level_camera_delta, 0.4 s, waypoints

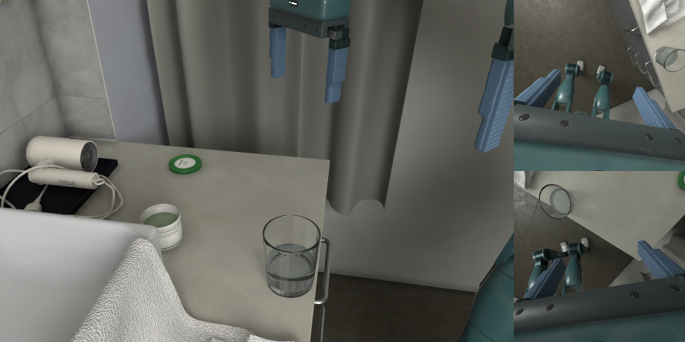R 63 222 594, -1 100 -2, -56 1 83, 110. L 218 163 261, 0 100 0, -56 0 83, 110. Camera 484, -1 53 85, 100 1 0

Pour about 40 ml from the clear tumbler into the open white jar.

R510554464480489516500 L500500500
